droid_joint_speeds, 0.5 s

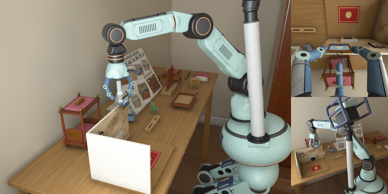R joints -44 30 59 -6 85 -16, 417 389 238, -4 -1 -100, 50 87 -2, 60, tips 0 -41 147, 34 21 147, -28 16 145. Torso joints 174. Base. Camera -43 1257 666, 34 -85 -40, -93 -37 -2

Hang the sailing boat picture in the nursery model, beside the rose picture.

[-0.10, 0.27, -0.40, 0.00, 0.14, 0.08, 0.68, 0.000, 0.000, 0.000, 0.001, -0.003, 0.001, 0.000, 0.000, 0.000, 0.000, 0.000, 0.000, 0.000]
